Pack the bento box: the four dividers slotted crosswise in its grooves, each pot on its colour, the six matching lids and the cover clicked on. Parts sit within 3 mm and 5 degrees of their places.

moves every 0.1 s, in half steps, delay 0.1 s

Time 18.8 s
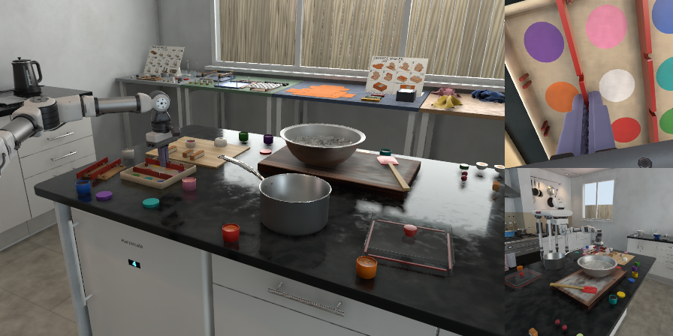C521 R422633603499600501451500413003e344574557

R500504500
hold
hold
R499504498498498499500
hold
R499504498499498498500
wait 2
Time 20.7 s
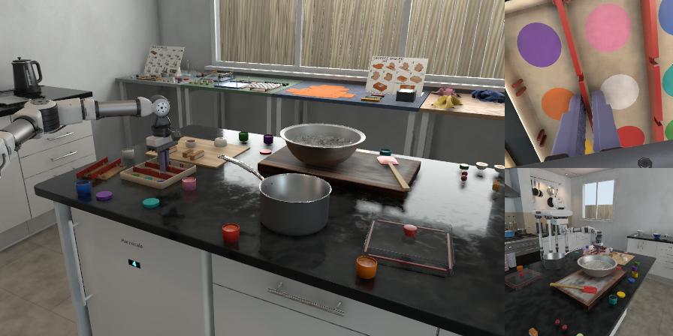C521 R422637603499600500451500413016e344576557

hold
hold
hold
R500476500500502500500
R498454501500508500500
R487448500500516500500
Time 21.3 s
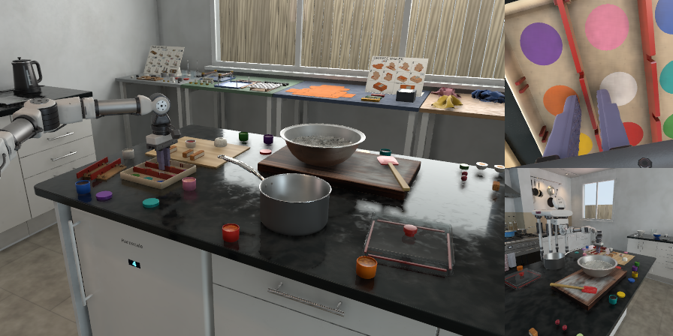C521 R422633603500600500450500414018e344575557

R474454497500524500500
R461466495500532500500
R451476492500536500500
R448482493500536500500
R448486493500536500500
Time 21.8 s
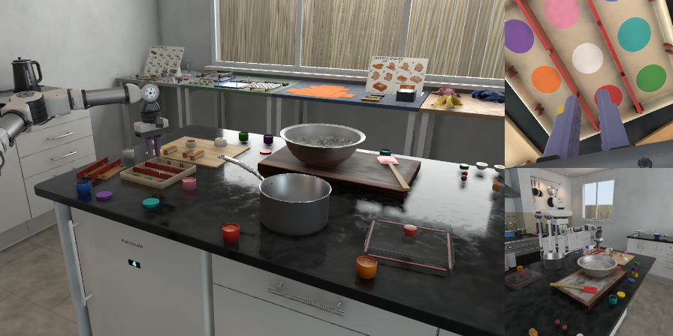C521 R413624602500600501429500430018e336570556

R450488492498536501500
R452490494498536501500
R452492494500536500500
R452492494500536500500
R452492494500536500500
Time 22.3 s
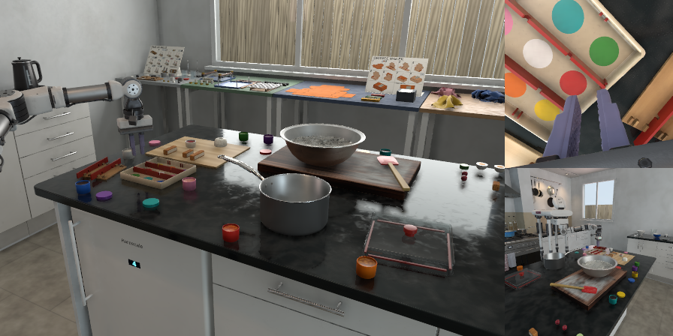C521 R399621600500600500409500458018e323568553

R452494494500536500500
R450496492501536502500
R448496493501534502500
R448496493500534500500
R448498493500536500500
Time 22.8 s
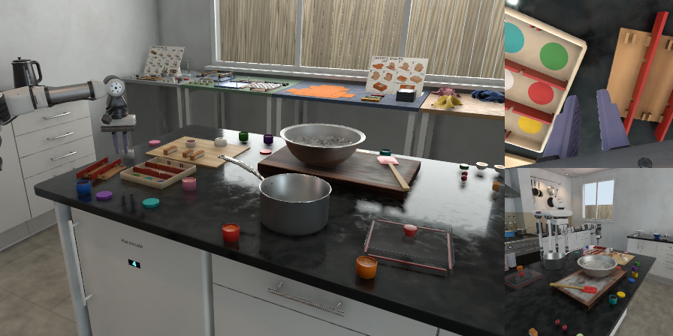C521 R386619598500600501400500490018e311568550

R443500492500536500500
R441500493500536500500
R443502492498532501500
R450504492498526501500
R470502497500514500500
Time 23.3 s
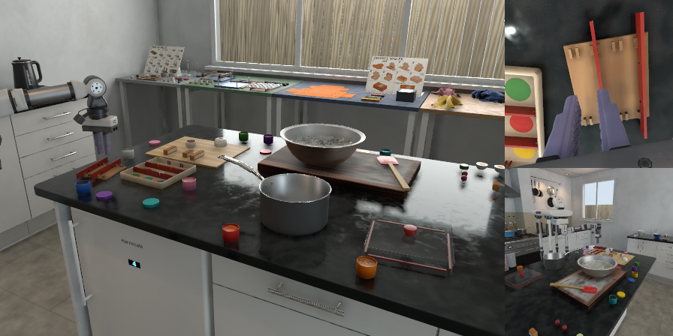C521 R371619596500600500403500522018e298570544

hold
R500500500
hold
R501504502
R504524513
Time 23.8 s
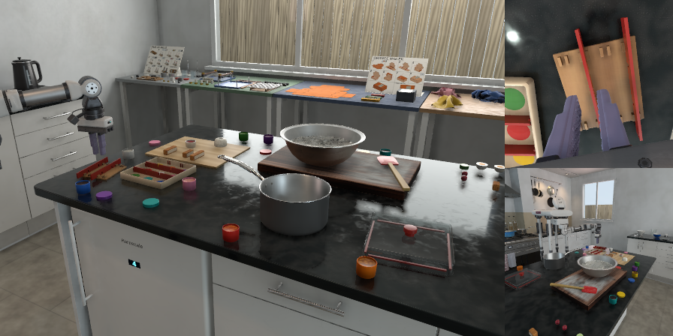C521 R368620596500600500403500526018e295571542

R508546527
R509560531
R508562525e515540514
R504554513
R501542504
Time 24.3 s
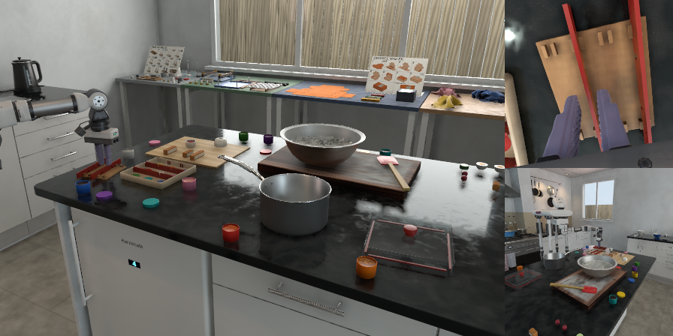C521 R370633602500600500403500526018e299577545

R502524499
hold
R500500500
R500498500500500500482
hold
R500500500
hold
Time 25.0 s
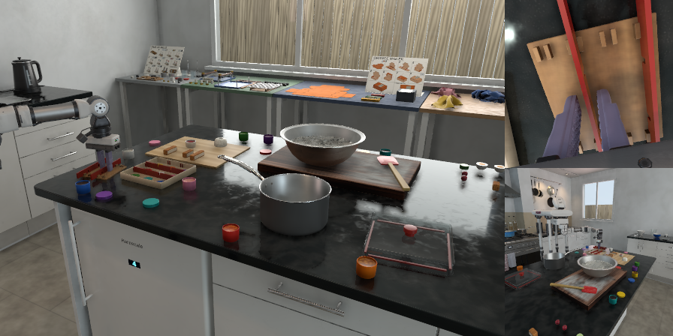C521 R370637602500600500403500526018e299580545

hold
hold
hold
hold
R500480500
R500460500
